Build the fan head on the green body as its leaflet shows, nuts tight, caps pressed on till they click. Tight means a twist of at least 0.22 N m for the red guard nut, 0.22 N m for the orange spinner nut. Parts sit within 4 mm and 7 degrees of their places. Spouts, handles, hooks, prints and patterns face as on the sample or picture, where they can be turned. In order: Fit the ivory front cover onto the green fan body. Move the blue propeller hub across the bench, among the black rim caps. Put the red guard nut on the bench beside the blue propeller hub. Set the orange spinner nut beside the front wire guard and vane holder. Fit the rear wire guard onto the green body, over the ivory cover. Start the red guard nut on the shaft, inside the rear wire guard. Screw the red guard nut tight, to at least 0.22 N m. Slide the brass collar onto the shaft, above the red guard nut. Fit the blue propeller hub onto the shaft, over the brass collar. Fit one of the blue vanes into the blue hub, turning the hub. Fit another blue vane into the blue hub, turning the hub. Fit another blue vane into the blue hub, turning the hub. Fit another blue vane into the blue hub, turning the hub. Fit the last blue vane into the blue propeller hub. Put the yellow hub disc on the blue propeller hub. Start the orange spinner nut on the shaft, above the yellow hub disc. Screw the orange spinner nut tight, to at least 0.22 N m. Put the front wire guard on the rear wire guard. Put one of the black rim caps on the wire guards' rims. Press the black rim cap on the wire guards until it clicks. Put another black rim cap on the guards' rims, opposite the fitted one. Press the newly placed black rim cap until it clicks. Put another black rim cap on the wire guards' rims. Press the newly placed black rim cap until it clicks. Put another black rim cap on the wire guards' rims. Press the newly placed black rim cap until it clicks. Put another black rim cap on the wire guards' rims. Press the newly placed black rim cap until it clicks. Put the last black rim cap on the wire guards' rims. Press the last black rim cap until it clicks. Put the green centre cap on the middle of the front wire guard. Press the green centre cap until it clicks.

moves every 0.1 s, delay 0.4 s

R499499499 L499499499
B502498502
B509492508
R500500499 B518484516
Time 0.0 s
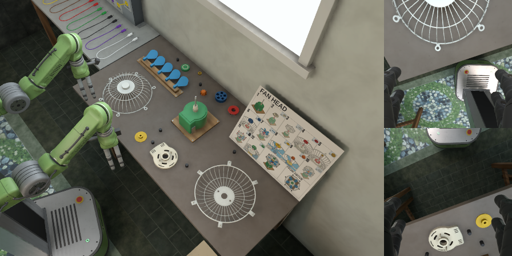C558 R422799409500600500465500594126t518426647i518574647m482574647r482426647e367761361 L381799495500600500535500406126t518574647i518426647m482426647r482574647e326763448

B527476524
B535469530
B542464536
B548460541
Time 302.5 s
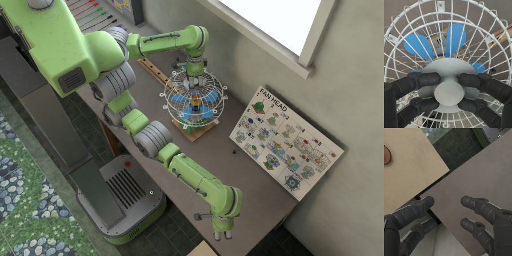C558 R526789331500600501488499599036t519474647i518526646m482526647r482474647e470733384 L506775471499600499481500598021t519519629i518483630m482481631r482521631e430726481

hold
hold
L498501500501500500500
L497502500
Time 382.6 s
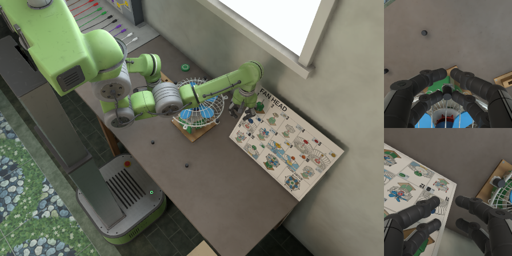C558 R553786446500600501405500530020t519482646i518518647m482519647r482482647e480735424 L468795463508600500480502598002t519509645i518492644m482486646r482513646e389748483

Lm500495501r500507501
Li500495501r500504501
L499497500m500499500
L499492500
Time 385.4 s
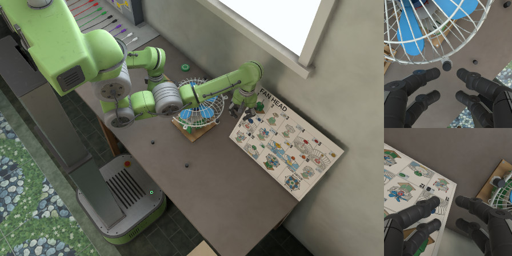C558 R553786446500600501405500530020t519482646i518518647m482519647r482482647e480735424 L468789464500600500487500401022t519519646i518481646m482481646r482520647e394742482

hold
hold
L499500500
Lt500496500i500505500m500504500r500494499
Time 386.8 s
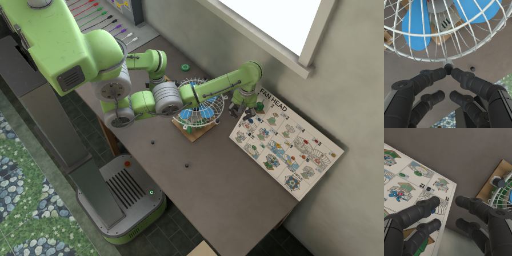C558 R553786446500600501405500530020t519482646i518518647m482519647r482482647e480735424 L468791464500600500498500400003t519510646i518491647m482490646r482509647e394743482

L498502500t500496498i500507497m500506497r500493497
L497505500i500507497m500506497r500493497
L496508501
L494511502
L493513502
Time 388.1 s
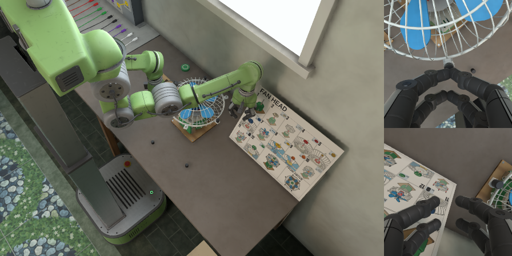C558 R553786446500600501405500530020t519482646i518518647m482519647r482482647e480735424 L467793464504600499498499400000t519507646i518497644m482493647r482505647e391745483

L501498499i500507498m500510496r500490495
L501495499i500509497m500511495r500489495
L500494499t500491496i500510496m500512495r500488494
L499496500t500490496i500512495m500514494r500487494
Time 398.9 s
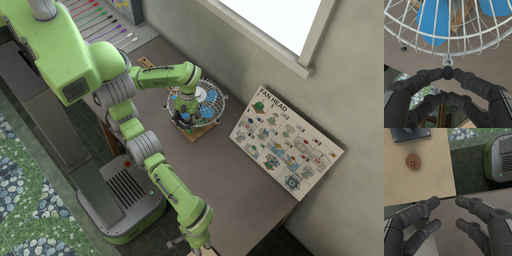C558 R505774315500600500445500584020t519482646i518518647m482519647r482482647e464736376 L495789434493598481595500469009t519512646i518487646m482494643r482506643e429752469

L498501500
L498503500
L498504500
L499504501499500499500
Re501501499 L499504501e498500501
L498505501
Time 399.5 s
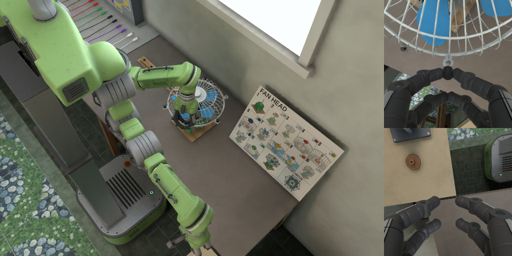C558 R505774315500600500445500584020t519482646i518518647m482519647r482482647e464736376 L495789434494598481595500469009t519512646i518487646m482494643r482506643e429753469

L498505500
L498506500
L499504500
L499504501t500487494i499518492
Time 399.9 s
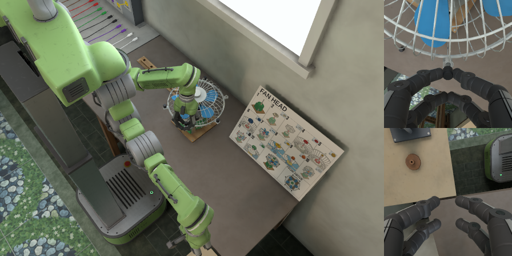C558 R505774315500600499445501584020t519482646i518518647m482519647r482482647e464736376 L495791434494598480595499469009t519512646i518487646m482494643r482506643e428753470

L499504501
hold
hold
hold
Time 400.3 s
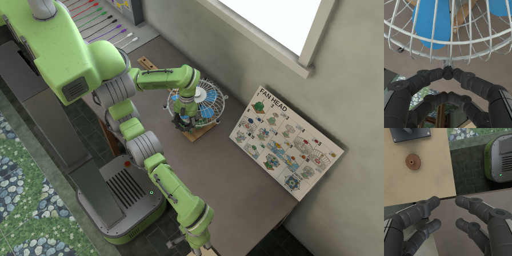C558 R505774315500600500445500584020t519482646i518518647m482519647r482482647e464736376 L495793434494598480595499469009t519512646i518487646m482494643r482506643e428755470

Lt500493498i499509497m500506498r500494498
Lt500499500i500501500m500501500r500499500
Lt500501500i500499500m500499500r500501500
Lt500501499i500499499m500499499r500501499
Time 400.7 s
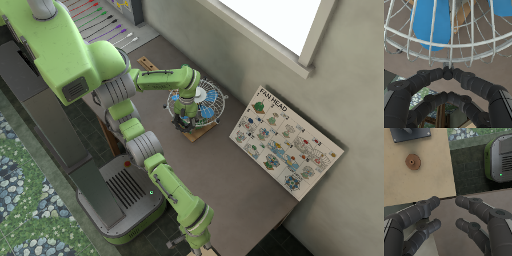C558 R504774315500600500445500584020t519482646i518518647m482519647r482482647e464736376 L495794434494598480595499469009t519512646i518487646m482494643r482506643e428755470

Lt500502499i500498499m500498499r500502499
Lt500503500i500498500m500497500r500503500
Lt500503500i500497500
Li500498501m500495502r500506502
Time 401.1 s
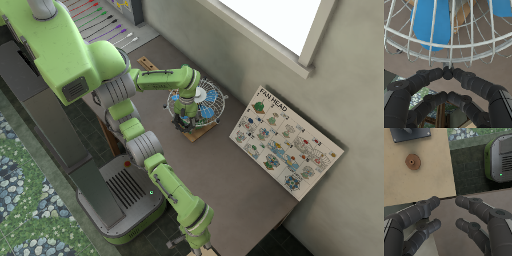C558 R505774315500600500445500584020t519482646i518518647m482519647r482482647e464736376 L495794434494598480595499469013t519514647i518485646m482493644r482507644e428755470

L498496500m500493502r500507502
L498491500t500501500m500493502r500507502
L499489500
L499489500m500497501
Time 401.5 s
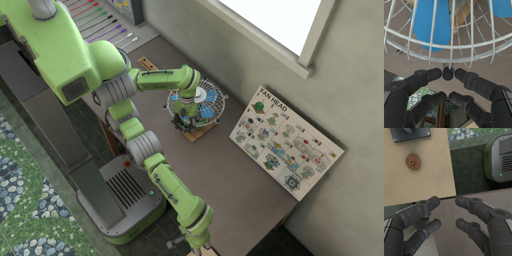C558 R505774315500600500445500584020t519482646i518518647m482519647r482482647e464736376 L495794434494598480595499469019t519517646i518483646m482490644r482510644e428755470

L499492500
hold
L498499501
hold
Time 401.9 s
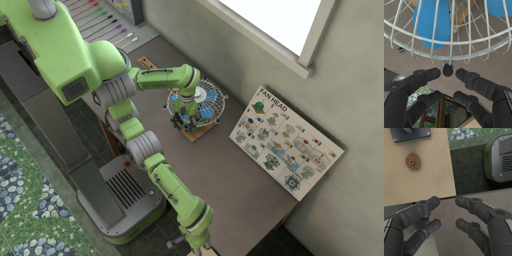C558 R505774315500600500445500584020t519482646i518518647m482519647r482482647e464736376 L495791434494598480595499469021t519518646i518482646m482483646r482517646e428753470

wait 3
L498499500
hold
hold
L498500500
hold
Lt500498500i500502500m500502500r500499500
L499499500t500496500i500505500m500504500r500496500
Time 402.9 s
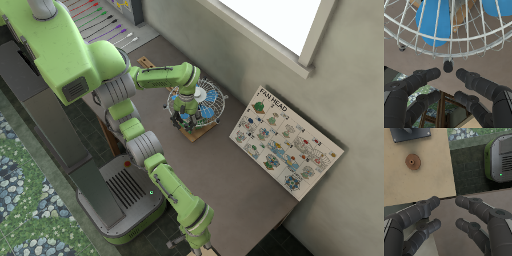C558 R505774315500600500445500584020t519482646i518518647m482519647r482482647e464736376 L494790434494598480595499469021t519518646i518482646m482482646r482517646e428752470

hold
Lt500496500i500505500m500504500
Lt500496500i500505500m500504500r500496500
Lt500496500i500505500m500504500
Lt500496500i500505500m500504500r500496500
Lt500496500i500505500m500504500r500496500
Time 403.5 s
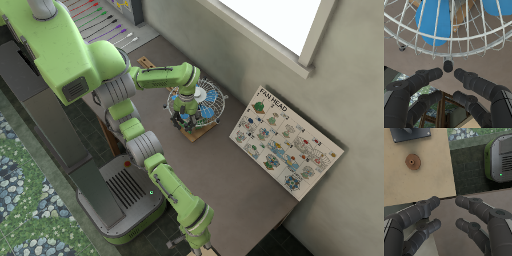C558 R505774315500600500445500584020t519482646i518518647m482519647r482482647e464736376 L495790434494598480595499469013t519514646i518486647m482485646r482514646e428752470

Lt500496501i500505500m500504501r500496501
Lt500496501m500504501r500496501
Lt500496500m500504500r500495500
L498502500t500495498i500507498m500506498r500495498
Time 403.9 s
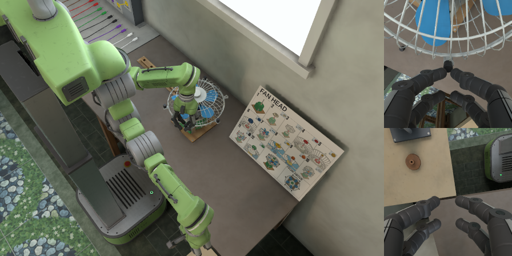C558 R505774315500600500445500584020t519482646i518518647m482519647r482482647e464736376 L495790434494598480595499469002t519509646i518492647m482490646r482510646e428752470

L498504500i500507497m500506497r500494497
L496507500r500495498
L494510499t500495498i500507497m500506497r500494498
L493513499t500493497i500510497m500508497r500492497
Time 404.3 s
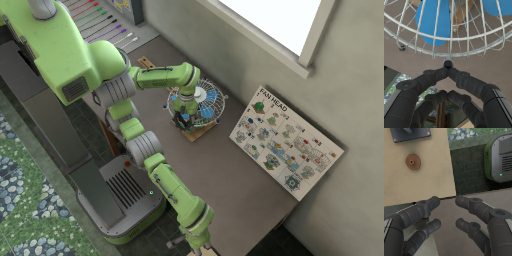C558 R505774315500600500445500584020t519482646i518518647m482519647r482482647e464736376 L495790434494598480595499469000t519506648i518493648m482493647r482507647e428753470

L493514499t500491496i500513495m500510496r500491496
L494516499r500491496
L494518499
hold
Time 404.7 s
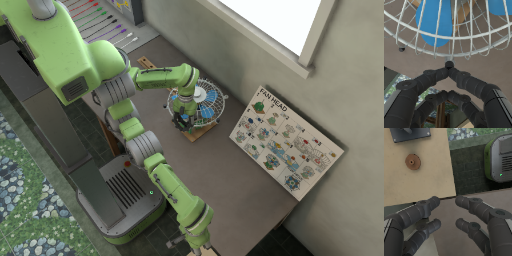C558 R504774315500600500445500584020t519482646i518518647m482519647r482482647e464736376 L494792434495598480595499469000t519507647i518493647m482494647r482506647e427754470

Li500515495m500510495r500490495
L495515499499500504500t500489496i500515494m500512494r500488494
L496510500t500488496i500517493m500513494r500487494
L499505500t500487495i500518492m500514493r500486493
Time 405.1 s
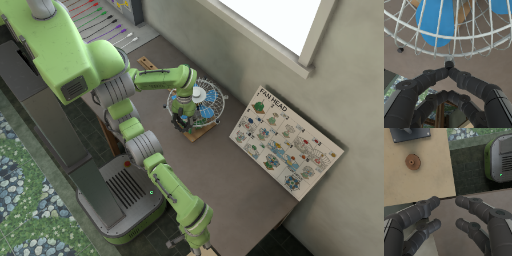C558 R504773315500600500445501584020t519482646i518518647m482519647r482482647e464736376 L493792434497598480595496469000t519508647i518493647m482494647r482506647e426755470

L501501500
L501497500
L500495500
L500495500
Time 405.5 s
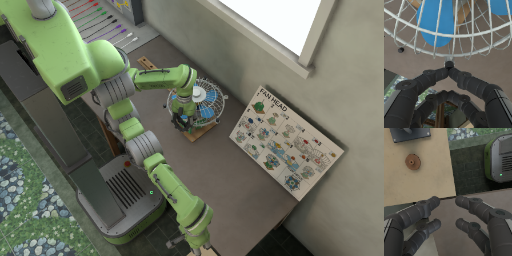C558 R504774315500600500445500584020t519482646i518518647m482519647r482482647e464736376 L494791434496598481595498469000t519508647i518493647m482495647r482506647e427754470

Lt500494497i500515493m500511495r500490495
Li500512494m500510495
Lt500493497i500514494m500511495r500489495
L498497501i500514494m500512495
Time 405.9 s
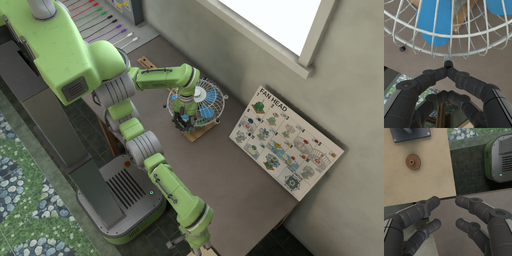C558 R505774315500600500445500584020t519482646i518518647m482519647r482482647e464736376 L494790434494598480595500469000t519504646i518493648m482495647r482506646e428752470

L498489501t500498498i500507496m500505497r500495497
L497479500500499500500t500508500i500495498m500494499r500506499
L490476502501494500500t500515500i500486499m500486500r500514500
L481481504501488500500i500486500m500486501r500514501
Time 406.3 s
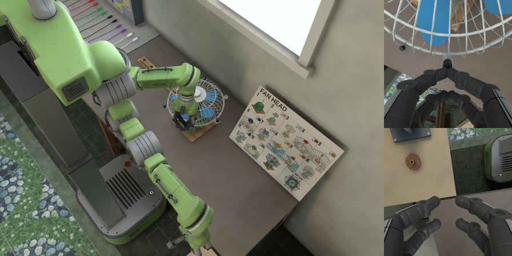C558 R505774315500600500445500584020t519482646i518518647m482519647r482482647e464736376 L494790434494598480595500469000t519505646i518494648m482495647r482506646e428752470

L470496507502480501500t500508500
L462510508502474501500m500495500
L458523509502469501500i500498500
L458530509501468500500
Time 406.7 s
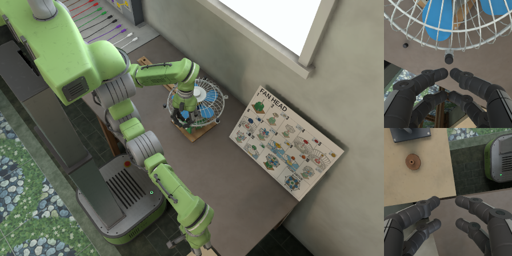C558 R505774315500600500445500584020t519482646i518518647m482519647r482482647e464736376 L492782434495598480597500475014t519516647i518486646m482486646r482514646e425748470

L460535509501468500500
L462539508500469501500
L464543507500471501500
L467547506499475500500
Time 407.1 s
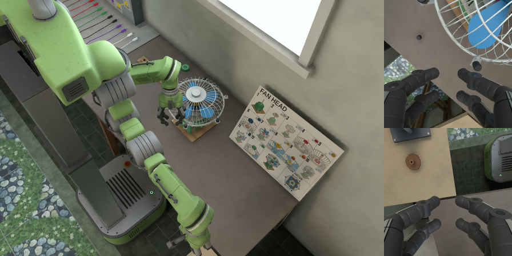C558 R504774315500600500445500584020t519482646i518518647m482519647r482482647e464736376 L478787438502598482599500513026t519521646i518479647m482479647r482521647e407757475

L475549503499481500500
L484549500499487500500
L493539498500493500500
L499527498
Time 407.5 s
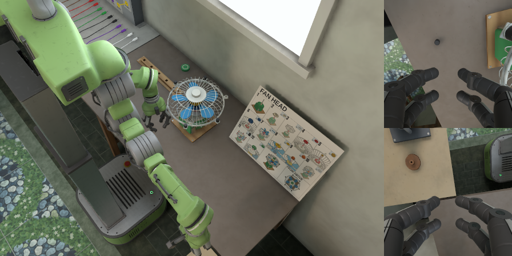C558 R504774315500600500445500584020t519482646i518518647m482519647r482482647e464736376 L463804441510598485585500553026t519521646i518479647m482479647r482521647e388768482

L501513499
hold
hold
hold
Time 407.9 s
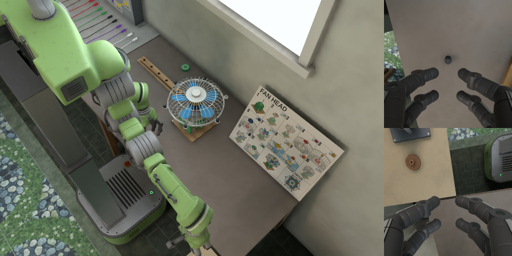C558 R504774315500600500445500584020t519482646i518518647m482519647r482482647e464736376 L457822441512598486575500566026t519521646i518479647m482479647r482521647e382773484

hold
L500499500
hold
hold
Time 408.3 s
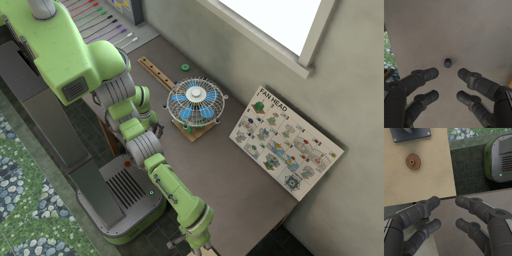C558 R504774315500600500445500584020t519482646i518518647m482519647r482482647e464736376 L458824441512598486575500566026t519521646i518479647m482479647r482521647e382773484

hold
hold
L500508500e501508499
L502518498
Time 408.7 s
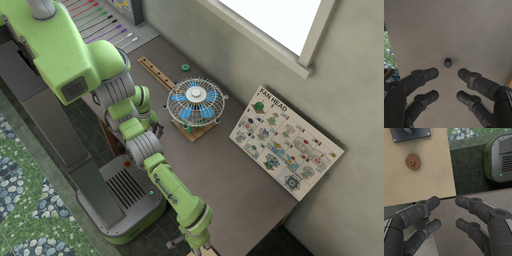C558 R504774315500600500445500584020t519482646i518518647m482519647r482482647e464736376 L458824440512598486575500566026t519521646i518479647m482479647r482521647e382773484

L502524497
L503522497500500499500
L501519498
L501513498
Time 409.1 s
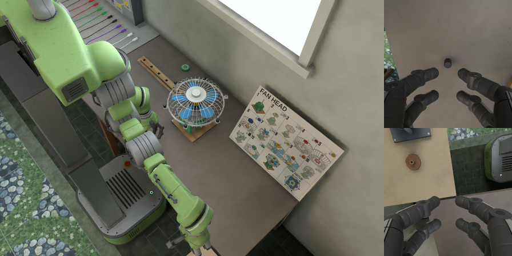C558 R504774315500600500445500583020t519482646i518518647m482519647r482482647e464736376 L458827440512598486575500566026t519521646i518479647m482479647r482521647e382776484

L500507499
hold
hold
hold
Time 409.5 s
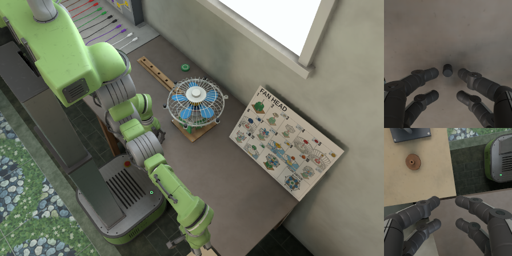C558 R504774315500600500445500584020t519482646i518518647m482519647r482482647e464736376 L459835439513598486575500566026t519521646i518479647m482479647r482521647e383777483

Lt500495500i500506500m500506500r500494500
Lt500490500i500510500m500511500
Lt500495500i500505500m500505500r500494500
Lt500495500i500506500m500506500r500494500
Lt500497499i500505498m500504498r500496498
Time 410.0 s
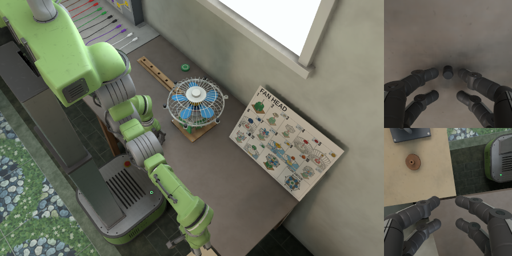C558 R504774315500600500445500584020t519482646i518518647m482519647r482482647e464736376 L459836438513598486575500566024t519520646i518480647m482480647r482520647e383777483

Lt500492497i500512495m500511495r500490495
Lt500488494i500519491m500516492r500485492
Lt500486494i500520491m500515493r500485493
Lt500486494
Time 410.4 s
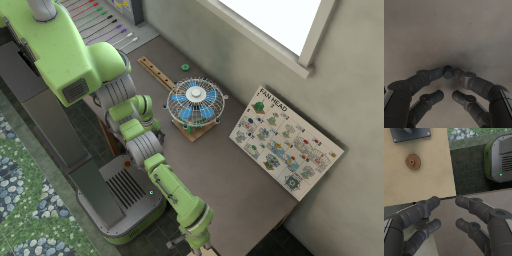C558 R504774315500600500445500584020t519482646i518518647m482519647r482482647e464736376 L459836438513598486575500566012t519514647i518486647m482489646r482512647e383777483

Li500520491
hold
hold
L499495502
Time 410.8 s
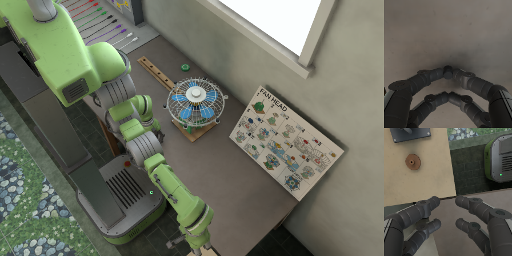C558 R504774315500600500445500584020t519482646i518518647m482519647r482482647e464736376 L459836438513598486575500566009t519512646i518487646m482495643r482506643e383777483

L498489502
L497478503
L498468505500499500500
L502453505499496500500
L506442505500494501500
L513437506500491502500
L520438507500488502500
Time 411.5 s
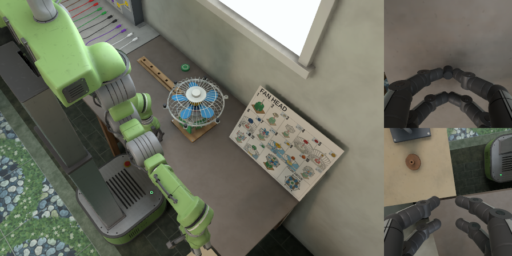C558 R504774315500600500445500584020t519482646i518518647m482519647r482482647e464736376 L459829439513598486575500566009t519512646i518487646m482495643r482506643e382776484

L528441509500485502500
L533444511501483501500
L538450515501481501500
L542456518501480501500
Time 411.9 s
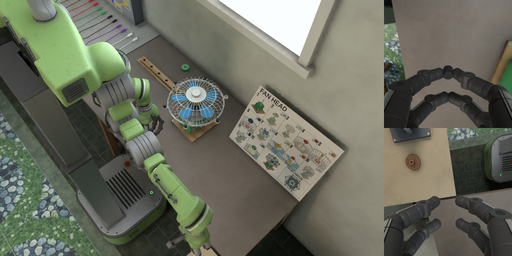C558 R504774315500600500445500584020t519482646i518518647m482519647r482482647e464736376 L462806442514598486568501573009t519512646i518487646m482495643r482506643e389767481

L546463520501479501500
L549468522501479500500
L551474525501479499500
L553479527501480499500
